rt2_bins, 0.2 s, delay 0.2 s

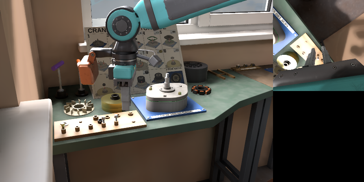R 735 43 100, -1 0 -100, -4 100 0, 22. Base. Camera 611 690 396, 14 -92 -36, -99 -14 -1

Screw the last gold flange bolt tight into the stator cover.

0 156 133 127 129 128 201 204 128 128 128
